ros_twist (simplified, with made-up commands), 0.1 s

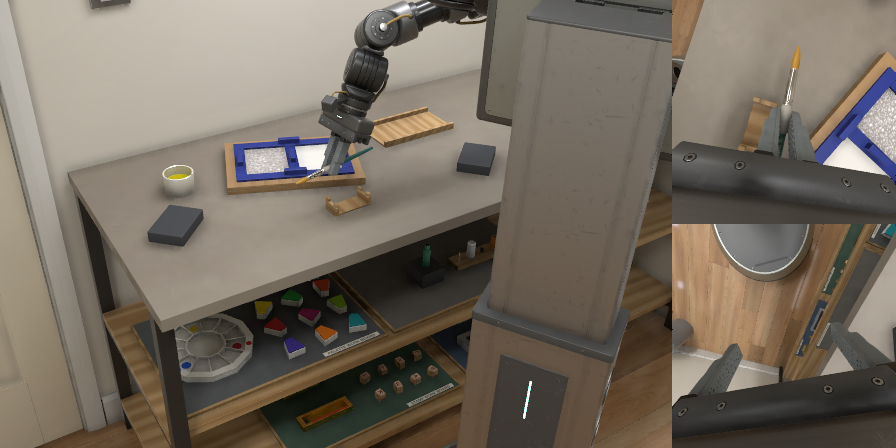R 314 41 945, 0 0 -100, 0 100 0, 110. L 140 526 888, -38 17 -91, 39 92 1, 12. Base. Camera -1079 -151 1661, 73 40 -55, 48 -88 0

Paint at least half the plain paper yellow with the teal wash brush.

right_twist: {linear: {x: 0.000, y: 0.000, z: 0.000}, angular: {x: 0.00, y: 0.00, z: 0.00}}
right_gripper: {position: 0.110}
left_twist: {linear: {x: -0.009, y: 0.172, z: 0.040}, angular: {x: -0.15, y: -0.46, z: 0.45}}
left_gripper: {position: 0.000}
cmd_vel: {linear: {x: 0.000, y: 0.000}, angular: {z: 0.00}}
